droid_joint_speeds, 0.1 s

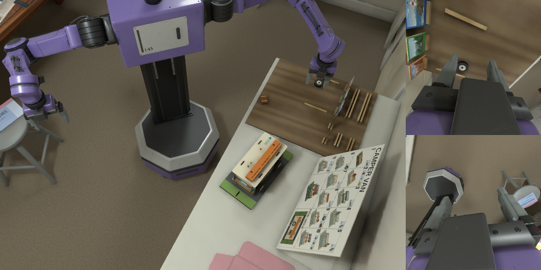R joints 135 108 68 124 -26 -152 82, 330 -460 231, 0 0 -100, 0 -100 0, 94. L joints 91 105 82 102 -60 -101 -4, 352 583 105, 0 -1 -100, -53 -85 0, 60. Torso joints 739. Base. Camera 1124 -91 1298, -48 11 -87, 27 96 -3

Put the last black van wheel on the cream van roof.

[0.01, -0.01, -0.01, 0.00, -0.01, 0.01, -0.01, 0.00, 0.02, 0.16, -0.18, -0.24, -0.07, 0.21, -0.37, 0.36, 0.001, 0.000, 0.000, 0.00]
